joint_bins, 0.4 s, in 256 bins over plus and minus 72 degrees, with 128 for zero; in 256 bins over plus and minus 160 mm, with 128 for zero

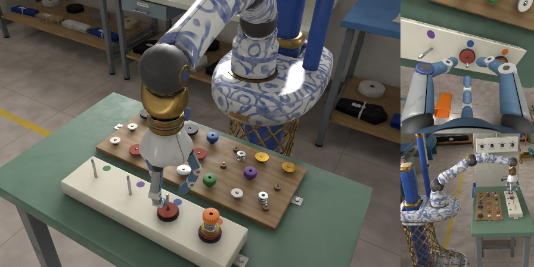R joints -15 53 -16 51 12 77 -69, 667 87 984, 0 -1 -100, 30 95 -1, 42, tips 0 -29 147, 25 15 147, -25 15 146. Torso joints 541. Base. Camera 1065 374 1498, -69 -38 -62, -50 87 2

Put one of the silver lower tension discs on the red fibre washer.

122 101 123 175 127 109 121 75 128 128 128 128 128 128 128 128 128 128 128 128 128
